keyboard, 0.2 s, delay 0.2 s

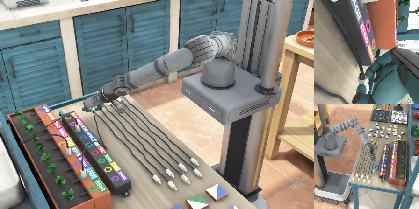R -262 799 1190, -19 81 56, -96 -4 -27, 4, tips 15 25 91, 16 46 92, 5 36 58. Base. Camera 841, 0 54 84, 100 0 0

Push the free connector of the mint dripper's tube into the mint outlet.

> d1 r27 s11 k8 e2 l1 x4
